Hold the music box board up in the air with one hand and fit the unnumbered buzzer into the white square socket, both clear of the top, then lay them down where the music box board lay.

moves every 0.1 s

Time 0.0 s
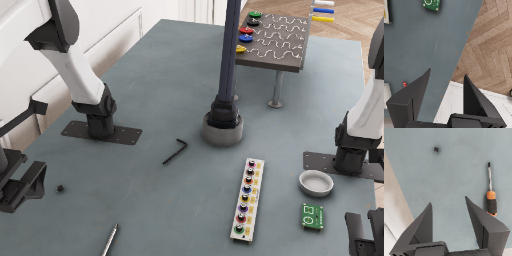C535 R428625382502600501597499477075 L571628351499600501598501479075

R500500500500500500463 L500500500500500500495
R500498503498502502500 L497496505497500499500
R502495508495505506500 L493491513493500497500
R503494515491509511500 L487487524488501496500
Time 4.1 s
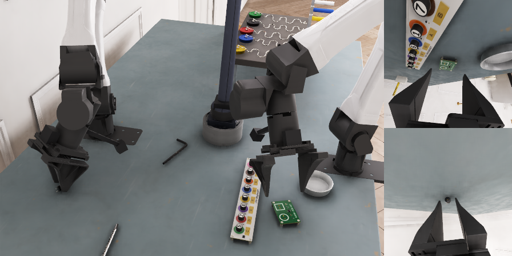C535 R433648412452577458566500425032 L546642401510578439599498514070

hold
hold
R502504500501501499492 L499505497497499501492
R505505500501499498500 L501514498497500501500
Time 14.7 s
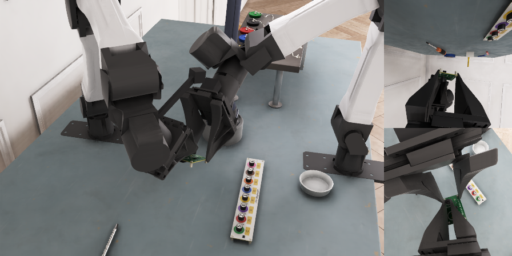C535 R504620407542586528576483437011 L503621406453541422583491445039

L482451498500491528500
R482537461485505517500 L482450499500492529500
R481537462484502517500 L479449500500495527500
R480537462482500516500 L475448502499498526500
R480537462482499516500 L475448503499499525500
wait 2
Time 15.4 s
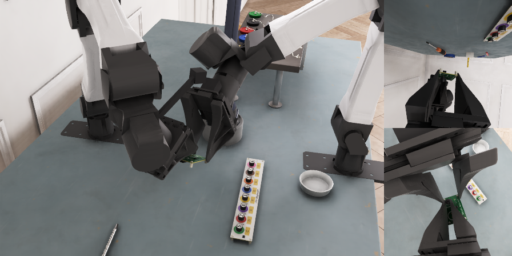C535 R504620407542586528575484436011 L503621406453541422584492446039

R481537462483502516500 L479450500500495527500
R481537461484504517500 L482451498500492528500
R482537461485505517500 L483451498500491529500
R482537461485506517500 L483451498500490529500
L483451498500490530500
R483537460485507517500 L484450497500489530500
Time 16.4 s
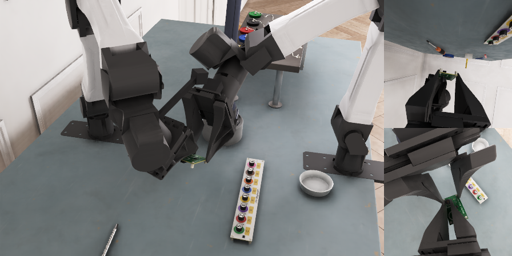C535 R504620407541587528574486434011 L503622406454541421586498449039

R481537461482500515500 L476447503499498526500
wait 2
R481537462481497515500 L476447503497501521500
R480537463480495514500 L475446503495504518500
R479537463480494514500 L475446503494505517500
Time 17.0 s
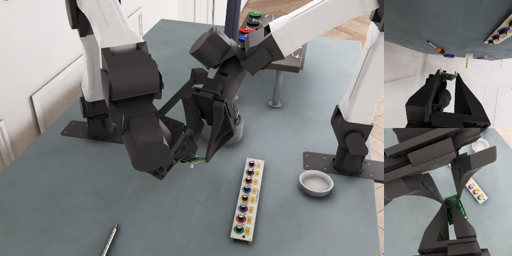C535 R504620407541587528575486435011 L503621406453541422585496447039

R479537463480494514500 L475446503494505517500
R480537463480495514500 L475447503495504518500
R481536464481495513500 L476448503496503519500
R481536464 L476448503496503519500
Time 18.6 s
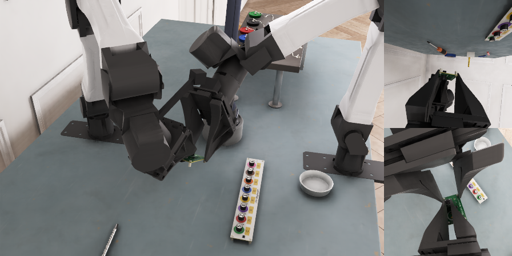C535 R503621406540587527576485437011 L503621406452541422583493445039

R482535465483498513500 L476449502498500522500
L477449502497501521500
R483535464484500513500 L480450500497498522500
R483535464485502514500 L484451498498495523500
R483535464485503514500 L485451497498494523500
hold
hold
R489524476489502510500 L488465498499496517500
R495513487494501505500 L491478499500498511500
R500501498498500500500 L498492499500499504500
R505491506502500497500 L503504499501499499500
R505489508503500496500 L505506499501499497500
L505506499501499498500
R502494503501500498500 L503502500500499499500
R500497500500501499500 L501499500500499501500
R500498500 L500498500
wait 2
R496510491495499504500 L492486502501500508500
R491522482490499509500 L485474504501501514500
R485532473485499515500 L479461506502500520500
R481541465481499519500 L474450507502500526500
R480541464481498519500 L473448507
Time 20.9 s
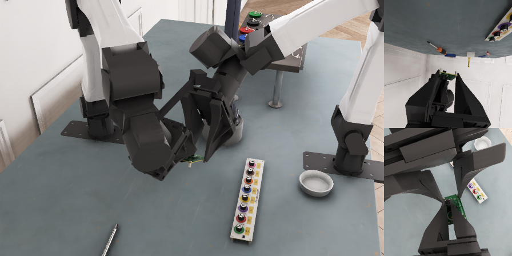C535 R503621407539588527577485438011 L503621406452541422583493445039

R481540463 L474448506501501525500
R482539462482501517500 L477448503500497526500
R483538461483504517500 L481449501500494527500
R484538461484505517500 L482449500501493528500
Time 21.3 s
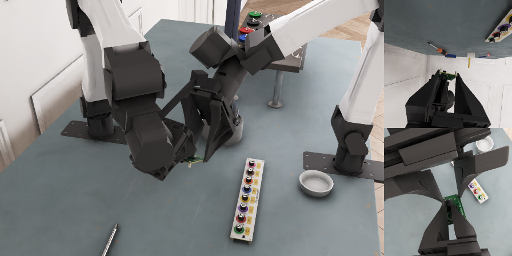C535 R503621407538589527577486438011 L502622406452542423583493445039

L482449501501492528500
R483537461483503517500 L478448503501496527500
R482537462482500516500 L474446505500499526500
R482537462482499515500 L473446505499500525500
hold
hold
R488526473487499511500 L481462503500500518500
R495515485492500507500 L489478501500500510500
R500502497497500502500 L497493499500500503500
R504491507502499499500 L503505498501501497500
R504489509503500498500 L505508498501501496500
R503490508
R501494504501500500500 L502503500501501498500
R500498501499500501500 L500500500500501499500
R500499500 L500499500500501500500
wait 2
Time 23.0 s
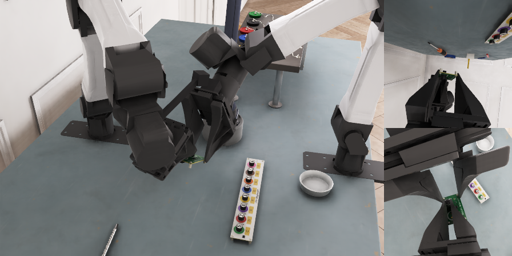C535 R504621408538588528577486438011 L503622406453542423584495446039

R500498500499500501510
R500497500499500500507
R500495500 L500499499500500500500
R500491500
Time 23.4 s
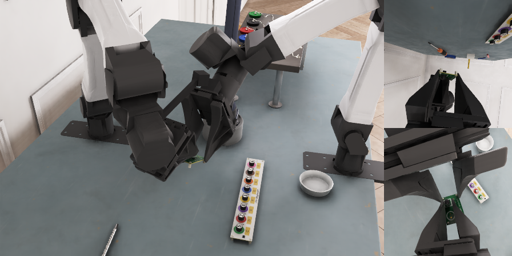C535 R504621407538588527577486438018 L503622406452543423584495445039

R498482500498499500500
R496474499497499499500 L503500499
R495476494496499500500 L514509498502499496500
R494484490496499502500 L528520496505497493500
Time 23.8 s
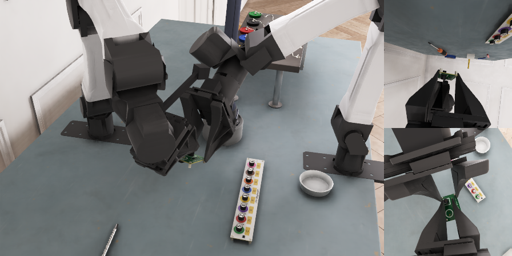C535 R504617406539588526577485438018 L503623406452543423584495445039

R494487485495499502500 L545529492509494491500
R493488481493499502500 L561535487514490489500
R493489478492499501500 L567530484517485492500
R493491479492499501500 L566523485519483495500
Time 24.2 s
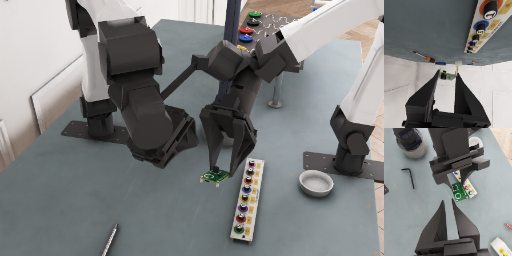C535 R503612402540590519576479439018 L516630402463553424588493453039

R494493482493498501500 L562517488519481499500
R495494485494497500500 L561516492519480500500
R495495487495496500500 L560518495519479500500
R494495488496496500500 L560522498519479500500
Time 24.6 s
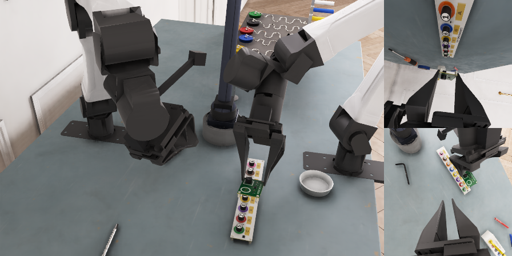C535 R503609398541590514577474442018 L531632397476563426595500469039

R493496489496496500500 L559527501518479499500
R492496489496496500500 L556532505517479499500
R492497491 L546535507514482500500
R492497491497497501500 L535536507512485501500
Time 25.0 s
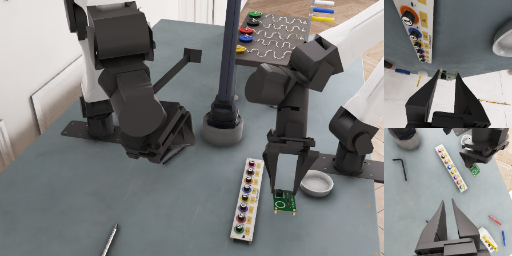C535 R502607395542590511578470445018 L546639396489572431599503488039

R492499492498497501500 L526536507510488501500
R492500493 L519533506508491500500
R492501494 L511527505
R492502495500498502500 L504522504
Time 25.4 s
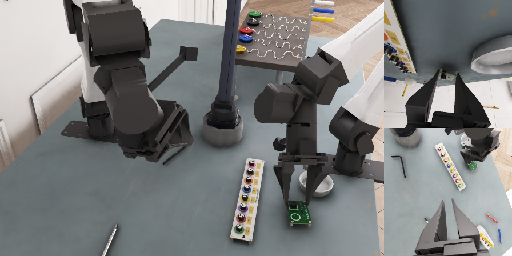C535 R501605394543590509578468447018 L553647398497576436600501495039

L501518503502497503500
L500515502
R495503497 L499513501
R495503496 L500512502
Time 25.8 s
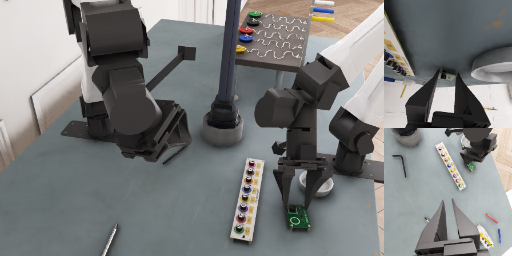C535 R500605394542590510579468447018 L552649398496576435600502496039

hold
L502512503
R496503497 L503512504503498500500
R496503497 L503512504
hold
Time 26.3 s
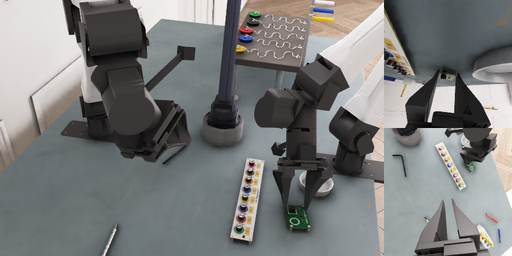C535 R500605393542590510579468447018 L552649397496576435600503496039

L503511504503498500519
L503507501501498500500
L504502498499498500500
L508501497498498498500
L507499497
L505492498498498499500
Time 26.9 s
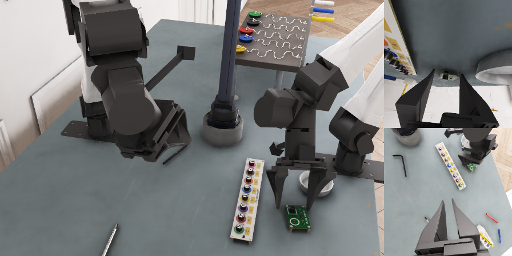C535 R500605394542590510579468447018 L551649397494575435600505497058

L503482499497499500500
L502471500
L499460500
L497451503
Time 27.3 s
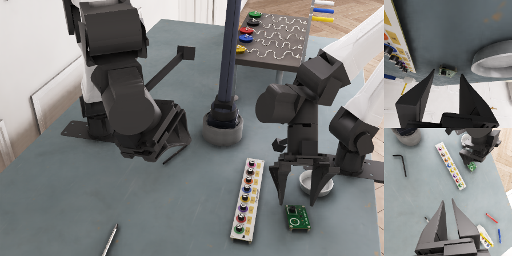C535 R500605394542590510579468447018 L552645398494575434600504496058

L499449507498498501500
L505454511
L510460512
L513469510
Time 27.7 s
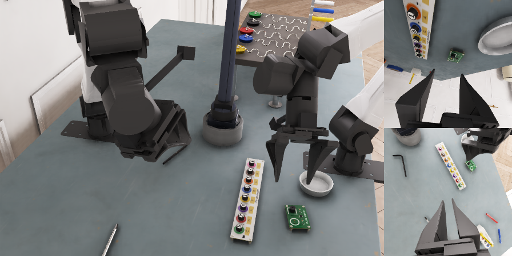C535 R500605394542590510579468447018 L549632400491574434600507495058

L514477507
hold
hold
hold
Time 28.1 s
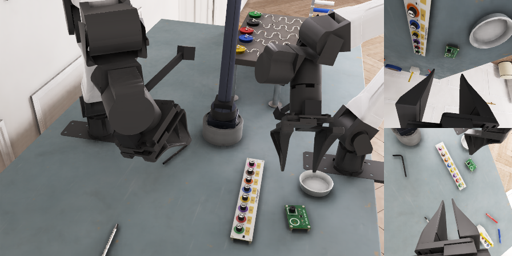C535 R500605393542590510579468447018 L552628402495575434600504496058

L501491499498499502500
hold
hold
L498491498
